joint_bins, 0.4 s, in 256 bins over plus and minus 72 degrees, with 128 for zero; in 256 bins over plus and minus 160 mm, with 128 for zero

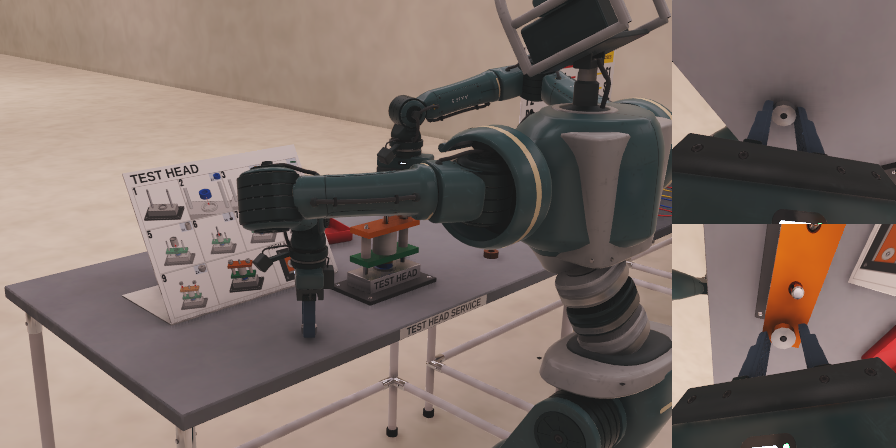R joints 109 20 -109 94 -72 77 132, 456 -50 155, 0 0 -100, 89 46 0, 38. L joints 95 65 -117 119 81 -70 108, 376 283 17, 0 0 -100, 80 -60 0, 29. Torso joints 374. Base. Camera -646 1149 628, 71 -64 -30, -67 -74 0

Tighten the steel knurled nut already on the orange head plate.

122 130 137 128 122 134 39 87 128 128 128 128 128 128 128 0 128 128 128 128
